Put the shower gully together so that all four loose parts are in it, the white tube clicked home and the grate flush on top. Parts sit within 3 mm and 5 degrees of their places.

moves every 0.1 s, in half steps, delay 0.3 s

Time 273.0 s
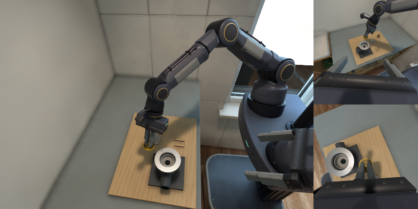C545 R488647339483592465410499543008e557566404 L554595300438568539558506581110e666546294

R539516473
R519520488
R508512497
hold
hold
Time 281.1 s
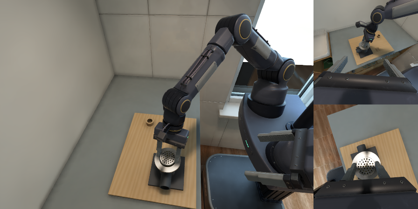C545 R504648326487594468408500538057e562561396 L554595300438568539558506582110e666547294

hold
R500502502
R500508504
R500516504
R502518502500500502510
hold
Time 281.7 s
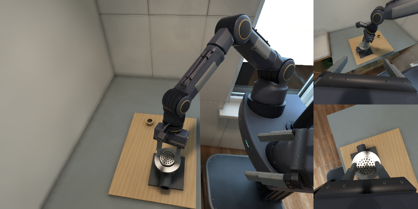C545 R504649326487594468408501538057e562562396 L554595300438568539558506582110e666547294

R504502502
hold
hold
hold
hold
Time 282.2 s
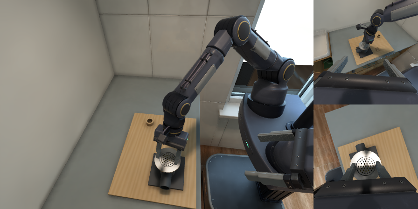C545 R504651326486594468408500538067e561563395 L554595300438568539558506582110e666547294

hold
R505480506500500500533
R511456513
R521432524
R530424537
R533424545e538452550
R533426545
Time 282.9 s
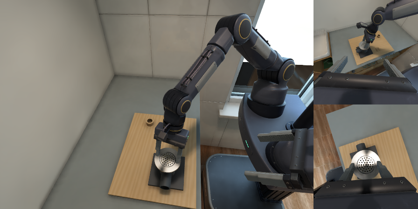C545 R505648327487594468408500538067e563560397 L554595300438568539558505582110e666547294

R524440536
R517452524
R510474513
R505490506
hold
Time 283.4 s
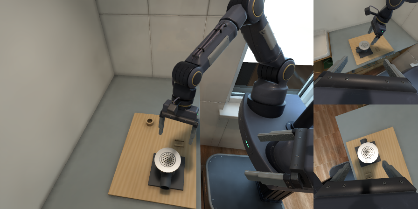C545 R512629337486594468408500538100e573548408 L554594300438568539558506581110e666546294

hold
hold
hold
hold
hold
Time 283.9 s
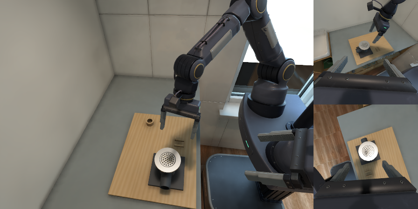C545 R513626338487594468408500538100e574547409 L554594300438568539558506581110e666546294

hold
hold
hold
hold
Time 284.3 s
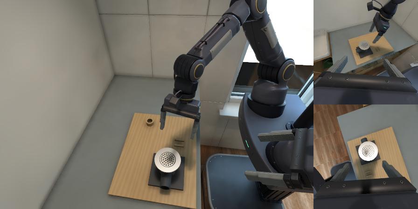C545 R513626338487594468408500538100e574547409 L554594300438568539558506582110e666546294

hold
hold
hold
hold
hold
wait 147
done
